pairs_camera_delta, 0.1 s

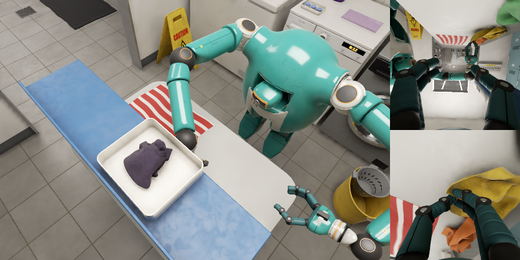R -33 163 989, -2 55 84, -30 80 -53, 0, tips 0 -6 145, 12 3 146, -12 4 146. L 298 227 803, -68 -38 63, -70 59 -41, 60, tips 0 39 146, 12 -38 147, -12 -38 146. Base. Camera 1809, 2 -55 -83

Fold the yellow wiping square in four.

R: position x=+16 y=-18 z=-18 rotation rx=+1.6 ry=-2.4 rz=-3.8 thumb thumb_x=+0 thumb_y=+30 thumb_z=-21 index index_x=+0 index_y=-25 index_z=-15 middle middle_x=+0 middle_y=-25 middle_z=-14 | L: position x=+0 y=+0 z=+0 grip=+1 thumb thumb_x=+0 thumb_y=+0 thumb_z=+0 index index_x=+0 index_y=-1 index_z=+0 middle middle_x=+0 middle_y=-1 middle_z=+0 | base forward=+0 left=+0 turn_left=+0.0
